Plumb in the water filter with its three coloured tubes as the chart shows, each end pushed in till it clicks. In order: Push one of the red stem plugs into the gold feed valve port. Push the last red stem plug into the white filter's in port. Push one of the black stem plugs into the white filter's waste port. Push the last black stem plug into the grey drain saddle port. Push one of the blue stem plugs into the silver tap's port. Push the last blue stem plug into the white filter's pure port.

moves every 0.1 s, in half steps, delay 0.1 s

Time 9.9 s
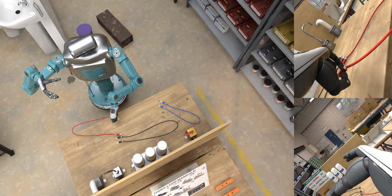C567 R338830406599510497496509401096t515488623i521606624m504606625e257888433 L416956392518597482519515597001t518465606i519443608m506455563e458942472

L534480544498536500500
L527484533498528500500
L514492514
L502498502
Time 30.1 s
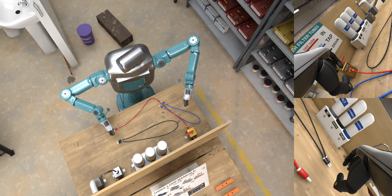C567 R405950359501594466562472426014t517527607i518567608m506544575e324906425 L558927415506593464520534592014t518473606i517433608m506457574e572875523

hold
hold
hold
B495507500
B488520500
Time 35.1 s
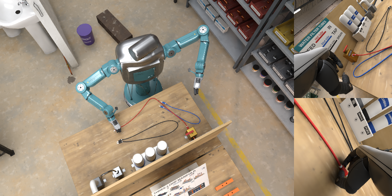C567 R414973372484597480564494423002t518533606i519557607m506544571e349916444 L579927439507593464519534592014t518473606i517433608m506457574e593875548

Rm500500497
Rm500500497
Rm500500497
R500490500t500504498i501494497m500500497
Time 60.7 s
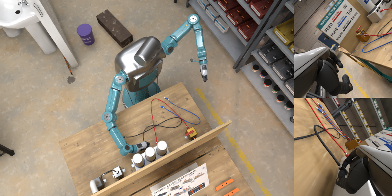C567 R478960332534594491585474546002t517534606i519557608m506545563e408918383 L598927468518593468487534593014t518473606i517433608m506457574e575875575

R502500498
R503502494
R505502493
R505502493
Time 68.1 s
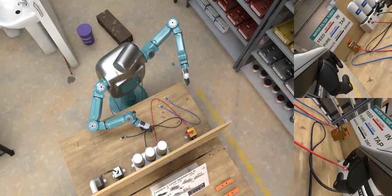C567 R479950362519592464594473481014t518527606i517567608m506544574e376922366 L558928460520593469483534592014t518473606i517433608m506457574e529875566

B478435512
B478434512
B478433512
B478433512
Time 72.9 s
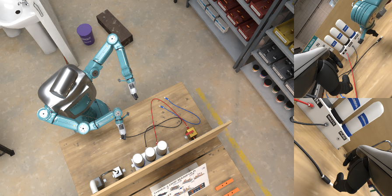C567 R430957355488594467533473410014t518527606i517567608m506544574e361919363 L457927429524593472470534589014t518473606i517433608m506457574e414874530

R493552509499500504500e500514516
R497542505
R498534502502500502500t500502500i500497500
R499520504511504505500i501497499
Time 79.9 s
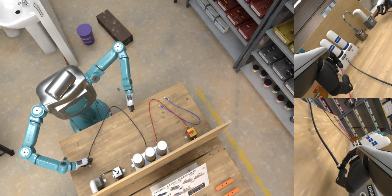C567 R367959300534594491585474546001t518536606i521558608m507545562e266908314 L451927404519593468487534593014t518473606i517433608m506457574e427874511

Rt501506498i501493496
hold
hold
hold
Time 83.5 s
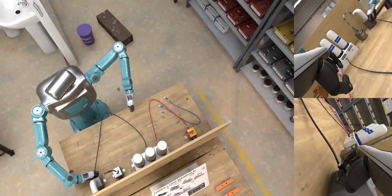C567 R381961276535593488585475546001t519535606i519558607m507545562e294912315 L451927404519593468487534593014t518473606i517433608m506457574e427874511

R501498494
Rt500511494i501489494
R500498498t500504498i500496498
Rt500499500i501500500
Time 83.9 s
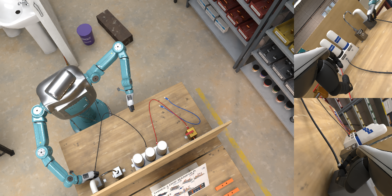C567 R382961275535593488585474546001t518535606i518558608m507545562e295912315 L451927404519593468487534593014t518473606i517433608m506457574e427874511

Rt500499500i500501500
Rt500498500i500502500
Rt500498500i500503499
Rt500496501i500503499
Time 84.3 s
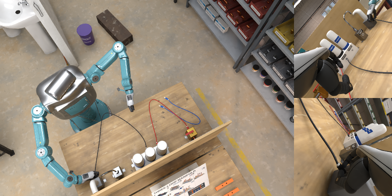C567 R382960275535593487585474546004t519534606i518560608m507545562e295912315 L451927404519593468487534593014t518473606i517433608m506457574e427874511

Rt500498500i500503500m500500501
Rt499499500m500499506
Rm500498507
R498500500i499500500m500498508
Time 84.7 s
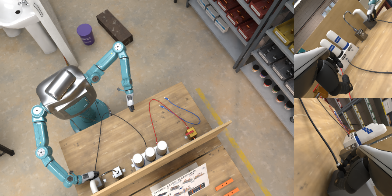C567 R382960275535593487585474546008t518531606i518563607m507544564e295912315 L451927404519593468487534593014t518473606i517433608m506457574e427874511

R497500505m500500506
R497500508m500501505
R497502508
R497502508
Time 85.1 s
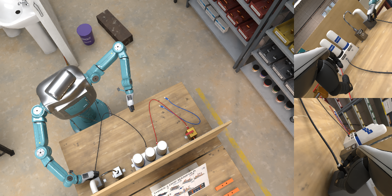C567 R381960276535593487585474546008t518531606i518563607m507543573e293912315 L451927404519593468487534593014t518473606i517433608m506457574e427874511

hold
hold
hold
Rt500505500i501495500
hold
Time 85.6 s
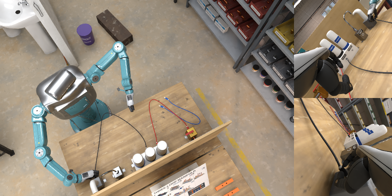C567 R381961277535593487585474546008t518531606i518563607m507544574e291912314 L451927404519593468487534593014t518473606i517433608m506457574e427874511

hold
Rt500498500i499500500
Rt500503497i500495497m500500499
Rt501509494i502490494m500500497
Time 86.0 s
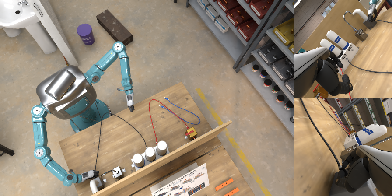C567 R381961277535593487585474546004t518533607i518560608m507544574e292912314 L451927404519593468487534593014t518473606i517433608m506457574e427874511

Rt502514492i503486492
Rm500500497
Rt502515492m500500497
Ri503486493m500500497
Rm500500497
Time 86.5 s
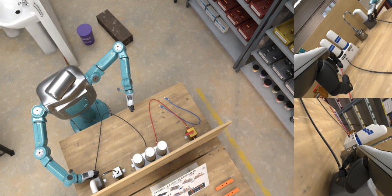C567 R381961277535593487585474546002t518534606i518558607m507544569e292912314 L451927404519593468487534593014t518473606i517433608m506457574e427874511

Ri503486492m500500497
hold
R500500498495496497500t501517490i503485491m500500497
R499500496487492492500t502517490m500500497
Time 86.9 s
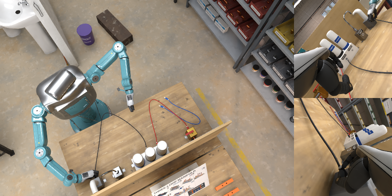C567 R381961277535593487585474546002t518534606i518558608m507544566e292912314 L451927404519593468487534593014t518473606i517433608m506457574e427874511

R499498492482490488500i503485490
R503498490487492492500m500501498
R504500487491496495500
R506500483
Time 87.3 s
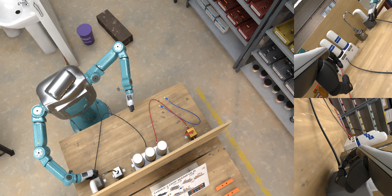C567 R381960276541589481580474554002t520535606i519558607m507545563e290914314 L451927404519593468487534593014t518473606i517433608m506457574e427874511

R505498479
R507498477
R505500477
hold
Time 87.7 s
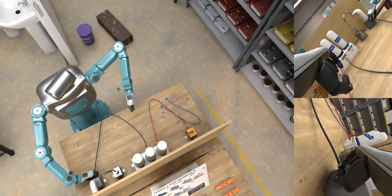C567 R382960275542589480579474555001t522535606i520558607m507545563e292914315 L451927404519593468487534593014t518473606i517433608m506457574e427874511

hold
Rt496515491i502484490
hold
R500500488
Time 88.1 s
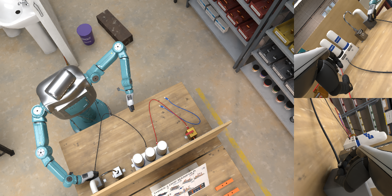C567 R382960274542588480579475555001t522535606i519558607m507545563e294914315 L451927404519593468487534593014t518473606i517433608m506457574e427874511

R502500486
R504500485
hold
R502500486t498515490
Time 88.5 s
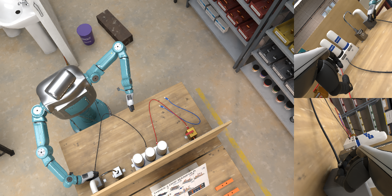C567 R382960274542589480579475555001t522535606i519558607m507545563e295914315 L451927404519593468487535593014t518473606i517433608m506457574e427874511

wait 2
R501500494
R500500502t498515491i502485491
R497500506
R495500511
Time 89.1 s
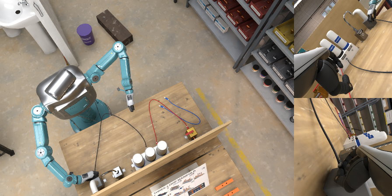C567 R382960274542588479580475555002t521535606i519558607m507545563e293914315 L451927404519593468487534593014t518473606i517433608m506457574e427874511

hold
hold
Rt500514491
hold
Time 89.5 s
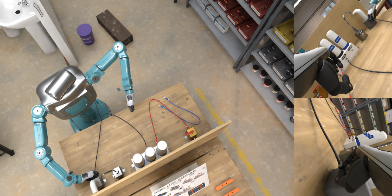C567 R382960274542588479580475554002t519535606i518558608m507545563e291914315 L451927404519593468487534593014t518473606i517433608m506457574e427874511

Rt500511494i502489494
R501498504t500504498i501496498
R500498502t500499500i500501500
R502500500t500499500
R502496500t500498500i500502500
R499478506t500497501i500502500
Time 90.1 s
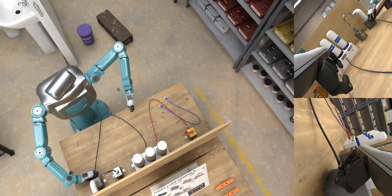C567 R382960274542588480580475555004t519534607i518559608m507545563e292914315 L451927404519593468487534593014t518473606i517433608m506457574e427874511

R492458513t499494500i499506500m500499502e468474490
R482454517500504500500t499493500i499507499m500499506e452470489
R474462514502510500500t498495500m500498507e440474492
R463476511502520500500t499499500i500502500m500499507
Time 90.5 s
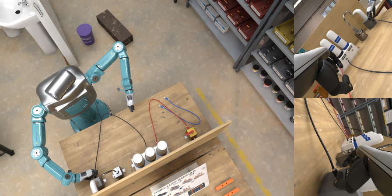C567 R380953277542588479581475554012t519528607i517565608m507544565e286910313 L451927404519593468487534593014t518473606i517433608m506457574e427874511

R455488510502530500500m499500506
R449494509504534499500
R447498509504536499500
R447500507504536499500
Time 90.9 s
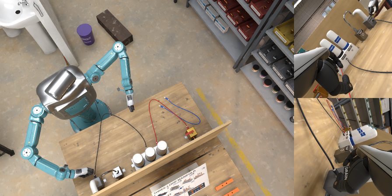C567 R371950278537589472589474536014t518527607i517567608m506543573e270905313 L451927404519593468487534593014t518473606i517433608m506457574e427874511

R447500507504536499500
R447500507504536499500e449458513
R447500509504536499500e448468517
R447500509504534499500e448492519
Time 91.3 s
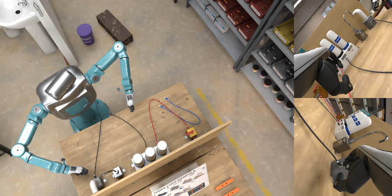C567 R359950280529589465596473511013t518527607i518567608m506543574e256897315 L451927404519593468487534593014t518473606i517433608m506457574e427874511

R447500507504536499500e452510519
R448500505504538499500
R448500505504538499500
R446498506502536500500
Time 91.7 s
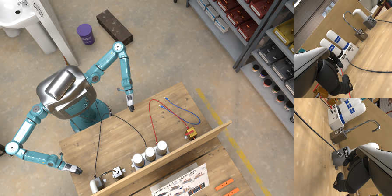C567 R347950282520590461595472484013t518527607i518567608m506543574e246898320 L451928404519593468487534593014t518473606i517433608m506457574e427874511

R446498506502536500500
R448500503504536499500
R448500505504536499500
R448500505502536500500
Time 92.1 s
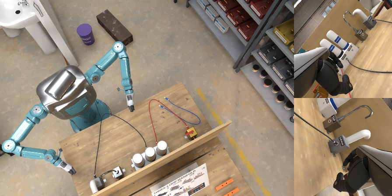C567 R335950283510591459587472459013t518527607i518567608m506543574e238899324 L451927404519593468487534593014t518473606i517433608m506457574e427874511

R450500505502534500500
R468500502502522500500
hold
hold
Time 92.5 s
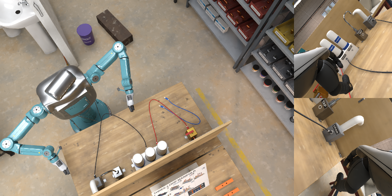C567 R325949284501591460575472440013t518527607i518567608m506543574e234900327 L451927404519593468487534593014t518473606i517433608m506457574e427874511

hold
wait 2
B500502500
B501506500
B502511500
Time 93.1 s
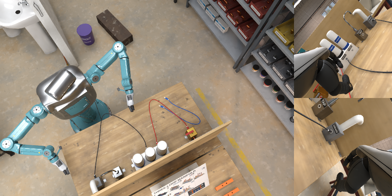C567 R325950284501592460575473440013t518527607i518567608m506543574e235900327 L451927404519593468487534593014t518473606i517433608m506457574e427874511

B503515500
B503519500
B504523500
R500500502 B505527500
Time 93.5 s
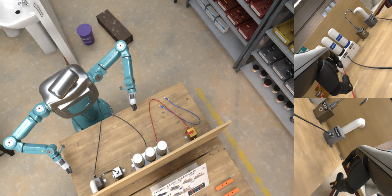C567 R331950287501592460575473440013t518527607i518567608m506543574e240900330 L457927407519593468487534593014t518473606i517433608m506457574e433874514

B505531500
B506535500
B506539500
B507543500
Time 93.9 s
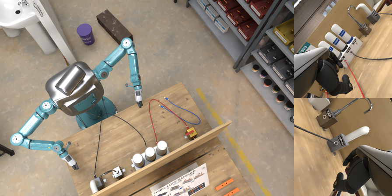C567 R343950294501591460575473440013t518527607i518567608m506543574e252900336 L469927414519593468487534593014t518473606i517433608m506457574e445874520

B508546500
B508549500
B509552500
B509555500
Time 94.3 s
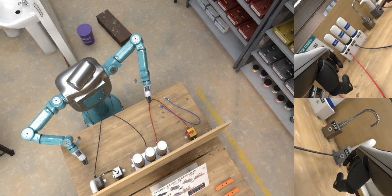C567 R361950304501592460575473440013t518527607i518567608m506543574e270900346 L487927424519593468487534593014t518473606i517433608m506457574e463874530

B510558500
B510560500
B510562500
B511565500
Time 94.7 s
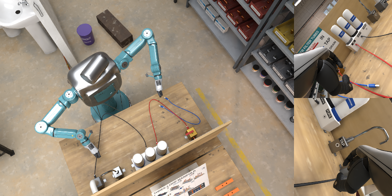C567 R384950316501591460575473440013t518527607i518567608m506543574e293900359 L510927436519593468487534593014t518473606i517433608m506457574e486874543

B512567500
B512568500
B511569500
B511571500
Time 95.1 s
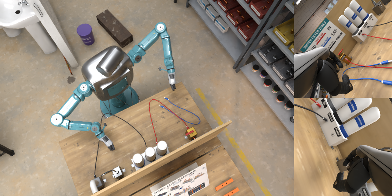C567 R410950331501591460575473440013t518527607i518567608m506543574e319900373 L536927451519593468487534593014t518473606i517433608m506457574e512874558

B512572501
B512572501
B512572500
B513572499
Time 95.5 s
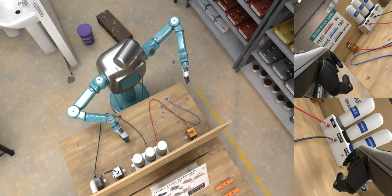C567 R439950347501591460575473440013t518527607i518567608m506543574e348900389 L565928467519593468486534593014t518473606i517433608m506457574e540874574

B513572500
B512572500
B512572500
B512571500
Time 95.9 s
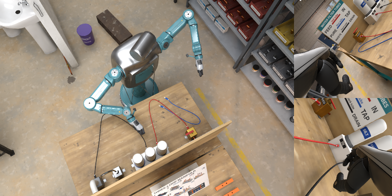C567 R468950362501591460575473440013t518527607i518567608m506543574e377900405 L594928483519593468486534593014t518473606i517433608m506457574e569874589

B511569500
B511567500
B511566500
B511564500
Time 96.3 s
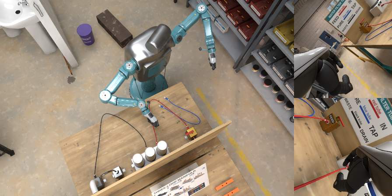C567 R495950378501591460575473440013t518527607i518567608m506543574e404900420 L621927498519593468486534593014t518473606i517433608m506457574e596874605

B511562500
B510560500
B509557500
B509554500
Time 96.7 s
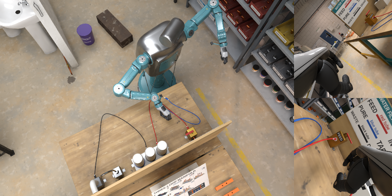C567 R520950391501591460575473440013t518527607i518567608m506543574e429900434 L646927512519593468486534593014t518473606i517433608m506457574e621874618

B509551500
B508548500
B507545500
B507542500
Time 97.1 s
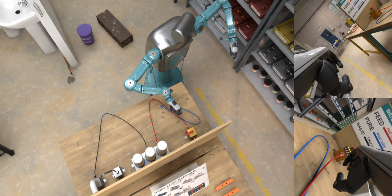C567 R541950403501591460575473440013t518527607i518567608m506543574e450900445 L666928523519593468486534593014t518473606i517433608m506457574e642874630

B507538500
B506534500
B505530500
B504526500
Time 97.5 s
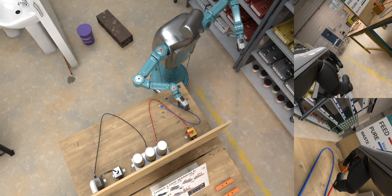C567 R556950411501591460575473440013t518527607i518567608m506543574e465900454 L682928531519593468486534593014t518473606i517433608m506457574e657874638

B503522500
B503518500
B503513500
B502509500
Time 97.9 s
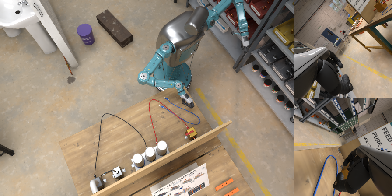C567 R565949417501591460575473440013t518527607i518567608m506543574e474900459 L691927537519593468486534593014t518473606i517433608m506457574e666874643

B501505500
hold
hold
hold
